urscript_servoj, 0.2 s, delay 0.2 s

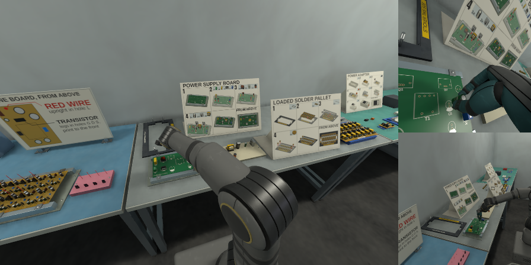R joints -61 4 -40 107 -37 58 82, 474 69 62, 1 -1 -100, 72 -69 1, 2, tips 13 30 105, 13 50 106, 6 37 55. Torso joints 341. Base. Camera 24 137 528, 78 -21 -59, -26 -97 0
servoj([-1.0597, 0.0712, -0.6984, 1.8593, -0.6464, 1.0180, 1.4239])
rq_move(250)
set_thumb([0.013, 0.030, 0.105])
set_index([0.013, 0.050, 0.106])
set_middle([0.006, 0.037, 0.055])
set_torso([0.341])
set_base([0.000, 0.000, 0.0000])

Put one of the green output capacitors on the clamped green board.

servoj([-1.0598, 0.0865, -0.6978, 1.8546, -0.6311, 1.0291, 1.4285])
rq_move(255)
set_thumb([0.014, 0.038, 0.103])
set_index([0.014, 0.042, 0.103])
set_middle([0.005, 0.037, 0.054])
set_base([0.000, 0.000, 0.0002])
